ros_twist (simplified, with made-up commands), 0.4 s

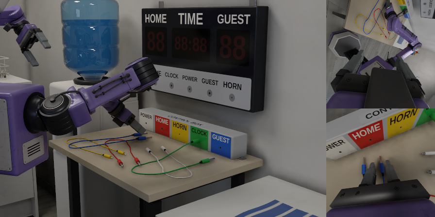R 572 -312 845, 47 -53 -70, -75 -67 0, 30. L 464 60 1150, -22 -67 -71, -19 -69 70, 94. Camera -1030 -910 1305, 93 29 -21, 30 -95 0

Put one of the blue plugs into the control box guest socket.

right_twist: {linear: {x: -0.001, y: 0.001, z: -0.032}, angular: {x: 0.02, y: 0.02, z: 0.00}}
right_gripper: {position: 0.030}
left_twist: {linear: {x: 0.000, y: 0.000, z: 0.000}, angular: {x: 0.00, y: 0.00, z: 0.00}}
left_gripper: {position: 0.094}
